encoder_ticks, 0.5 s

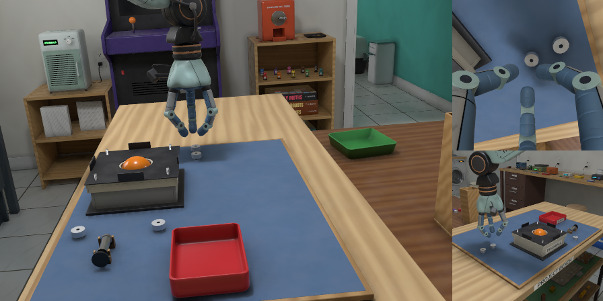R joints -19 42 71 -8 62 -7, 561 181 78, -1 -9 -100, 86 51 -5, 23, tips 0 -20 146, 17 10 146, -17 10 145. Torso joints 256. Base. Camera 583 -799 388, 4 94 -35, 100 -7 -6
1827,2521,2853,1952,2751,1967,23,0,-20,146,17,10,146,-17,10,145,256,0,0,2048

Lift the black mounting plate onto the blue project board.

1761,2447,2935,1772,2851,1746,25,0,-20,147,18,10,147,-18,11,147,256,0,0,2048
